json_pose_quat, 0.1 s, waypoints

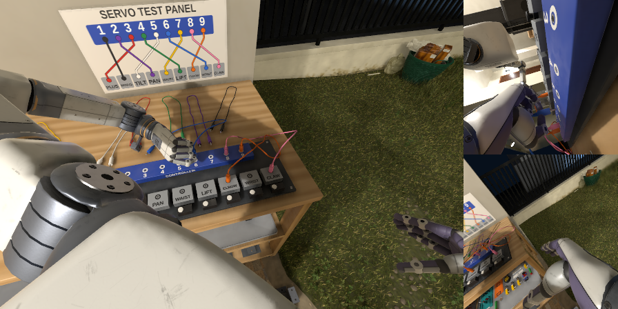R 426 -143 106, -21 82 -53, 98 15 -15, 96, tips 15 -12 123, 21 106 124, 4 106 125, -13 107 122, -28 104 102. L 339 380 68, 72 -55 -42, 58 81 -5, 1, tips 17 -34 106, 19 -56 108, 6 -45 62, -10 -43 56, -22 -42 51. Base. Head 40 50. Camera 109 49 525, 49 41 -77, 64 -77 0
{"right": {"position": [0.426, -0.143, 0.106], "rotation": [0.407, -0.596, -0.640, -0.263], "gripper": 0.096, "thumb": [0.015, -0.012, 0.123], "index": [0.021, 0.106, 0.124], "middle": [0.004, 0.106, 0.125], "ring": [-0.013, 0.107, 0.122], "little": [-0.028, 0.104, 0.102]}, "left": {"position": [0.339, 0.380, 0.068], "rotation": [0.505, 0.245, 0.807, -0.185], "gripper": 0.001, "thumb": [0.017, -0.034, 0.106], "index": [0.019, -0.056, 0.108], "middle": [0.006, -0.045, 0.062], "ring": [-0.010, -0.043, 0.056], "little": [-0.022, -0.042, 0.051]}, "base": [0.000, 0.000, 0.000], "head": [0.696, 0.874]}

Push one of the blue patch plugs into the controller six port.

{"right": {"position": [0.425, -0.143, 0.106], "rotation": [0.406, -0.597, -0.642, -0.260]}, "left": {"position": [0.339, 0.380, 0.058], "thumb": [0.018, -0.040, 0.103], "index": [0.020, -0.050, 0.105], "middle": [0.006, -0.045, 0.063], "ring": [-0.010, -0.044, 0.055], "little": [-0.021, -0.042, 0.051]}, "base": [0.000, 0.000, 0.001], "head": [0.694, 0.873]}
